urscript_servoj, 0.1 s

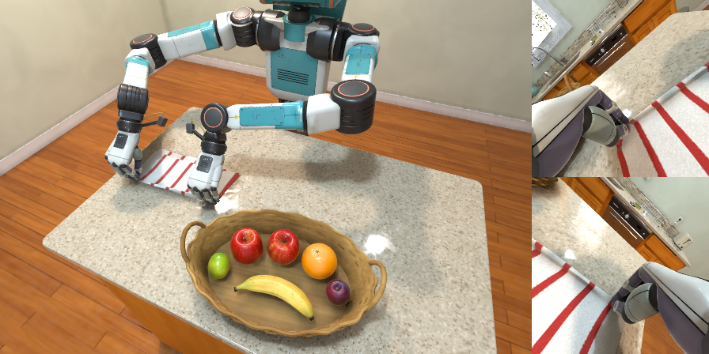R joints 75 59 -73 99 57 -61 40, 609 -281 21, 2 0 -100, 100 6 2, 0, tips 15 43 121, 22 49 119, 5 49 124, -12 48 119, -28 50 106. L joints 94 14 -98 90 51 -77 87, 596 -54 21, 2 0 -100, -100 -6 -2, 0, tips 16 -41 122, 22 -53 120, 6 -49 124, -13 -48 120, -27 -50 106. Torso joints 386. Camera 982 309 627, -63 -29 -72, -41 91 -1
servoj([1.3132, 1.0312, -1.2796, 1.7239, 1.0029, -1.0691, 0.7003]) # right
rq_move(255) # right
set_thumb([0.015, 0.043, 0.121]) # right
set_index([0.022, 0.049, 0.119]) # right
set_middle([0.005, 0.049, 0.124]) # right
set_ring([-0.012, 0.048, 0.119]) # right
set_little([-0.028, 0.050, 0.106]) # right
servoj([1.6396, 0.2489, -1.7190, 1.5742, 0.8983, -1.3385, 1.5179]) # left
rq_move(255) # left
set_thumb([0.016, -0.041, 0.122]) # left
set_index([0.022, -0.053, 0.120]) # left
set_middle([0.006, -0.049, 0.124]) # left
set_ring([-0.013, -0.048, 0.120]) # left
set_little([-0.027, -0.050, 0.106]) # left
set_torso([0.386])

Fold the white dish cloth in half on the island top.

servoj([1.3180, 1.0558, -1.2730, 1.7699, 1.0022, -1.0931, 0.7258]) # right
rq_move(254) # right
set_thumb([0.020, 0.073, 0.104]) # right
set_index([0.019, 0.034, 0.112]) # right
set_middle([0.005, 0.038, 0.118]) # right
set_ring([-0.012, 0.049, 0.119]) # right
servoj([1.6614, 0.2555, -1.7244, 1.6115, 0.9132, -1.3551, 1.5401]) # left
rq_move(254) # left
set_thumb([0.020, -0.074, 0.103]) # left
set_index([0.020, -0.036, 0.113]) # left
set_middle([0.005, -0.037, 0.118]) # left
set_little([-0.028, -0.050, 0.106]) # left
